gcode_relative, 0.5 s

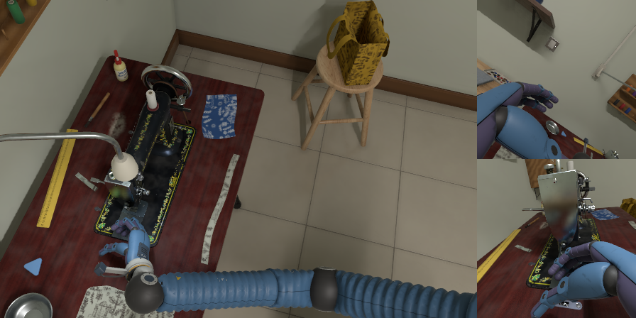R 981 -297 790, 76 -12 -64, -14 -99 1, 54, tips 15 7 144, 23 76 142, 6 76 142, -11 76 137. L 634 72 1117, 51 -85 -15, -86 -51 -4, 116, tips 15 27 139, 23 -111 142, 6 -111 142, -11 -111 137. Camera 620 5 1929, 8 -48 -87, -97 -24 5

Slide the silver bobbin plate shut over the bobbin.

T1 G91 G1 X0.0 Y-4.4 Z0.2 A0.0 B0.0 C0.0 S54.0
T1 M100 (ring) 0.7 1.1 0.2
T2 G91 G1 X0.0 Y-0.1 Z0.0
